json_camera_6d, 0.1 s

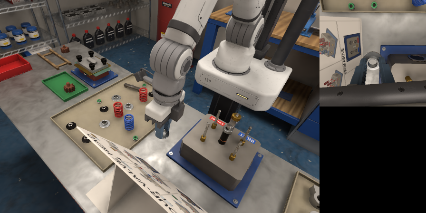R 8 68 536, -7 73 68, 57 -53 63, 23. Base. Camera 570, 6 -73 -68
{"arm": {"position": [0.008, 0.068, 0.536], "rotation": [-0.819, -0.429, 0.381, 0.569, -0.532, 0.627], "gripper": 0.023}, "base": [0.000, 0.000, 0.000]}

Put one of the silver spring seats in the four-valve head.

{"arm": {"position": [0.072, 0.069, 0.518], "rotation": [-0.799, -0.447, 0.402, 0.598, -0.517, 0.613], "gripper": 0.000}, "base": [0.000, 0.000, 0.000]}
